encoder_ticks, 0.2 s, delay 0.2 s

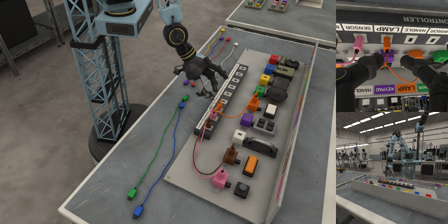R joints 55 33 9 128 -69 -20 -52, 557 -383 126, 57 -5 -82, 23 97 9, 25, tips 0 -25 176, 30 95 176, 0 24 178, -30 94 176. Torso joints 633. Base. Camera 528 -1200 773, -13 71 -69, 98 18 0
2679,2421,2154,3504,1260,1825,1462,25,0,-25,176,30,95,176,0,24,178,-30,94,176,633,0,0,2048

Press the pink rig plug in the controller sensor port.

2692,2408,2163,3512,1230,1828,1487,25,0,-25,176,30,94,176,0,24,178,-30,94,176,633,0,0,2048
